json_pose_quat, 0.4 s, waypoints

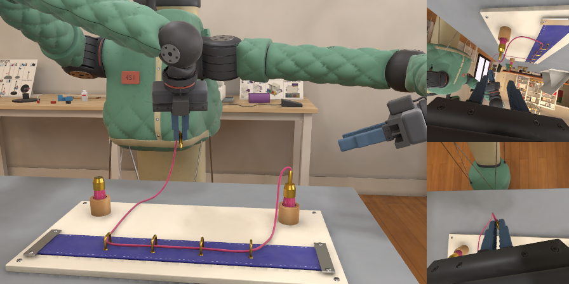R 537 226 159, -42 -12 -90, -28 96 0, 7. L 661 561 182, -26 -89 -38, 96 -28 1, 40. Camera 1350 447 334, -96 -17 -23, -18 98 0
{"right": {"position": [0.537, 0.226, 0.159], "rotation": [0.220, 0.140, -0.965, 0.031], "gripper": 0.007}, "left": {"position": [0.661, 0.561, 0.182], "rotation": [0.337, 0.665, 0.495, -0.446], "gripper": 0.040}}

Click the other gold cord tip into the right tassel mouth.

{"right": {"position": [0.562, 0.200, 0.169], "rotation": [0.334, -0.054, -0.941, -0.021], "gripper": 0.000}}
